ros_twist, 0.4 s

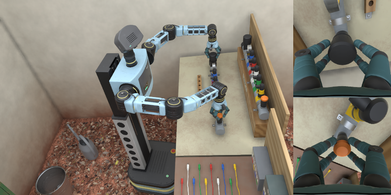R 548 -27 144, 0 -1 -100, 76 65 -1, 22, tips 19 -19 131, 19 20 131, -19 20 131, -19 -20 131. L 450 576 158, 0 0 -100, -100 5 0, 48, tips 19 31 131, 19 -32 131, -19 -32 131, -19 32 131. Base. Camera 657 -1132 1380, -33 66 -67, 94 27 -20

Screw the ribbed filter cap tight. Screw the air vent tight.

right_twist: {linear: {x: -0.001, y: 0.000, z: 0.000}, angular: {x: 0.00, y: 0.00, z: -0.03}}
right_gripper: {position: 0.018}
right_thumb: {thumb_x: 0.000, thumb_y: 0.006, thumb_z: 0.000}
right_index: {index_x: 0.000, index_y: -0.008, index_z: -0.001}
right_middle: {middle_x: 0.000, middle_y: -0.006, middle_z: 0.000}
right_ring: {ring_x: 0.000, ring_y: 0.013, ring_z: -0.001}
left_twist: {linear: {x: 0.000, y: 0.001, z: -0.001}, angular: {x: 0.00, y: 0.00, z: -0.03}}
left_gripper: {position: 0.028}
left_thumb: {thumb_x: 0.000, thumb_y: -0.014, thumb_z: -0.003}
left_index: {index_x: 0.000, index_y: 0.026, index_z: -0.005}
left_middle: {middle_x: 0.000, middle_y: 0.026, middle_z: -0.004}
left_ring: {ring_x: 0.000, ring_y: -0.023, ring_z: -0.003}
cmd_vel: {linear: {x: 0.000, y: 0.000}, angular: {z: 0.000}}
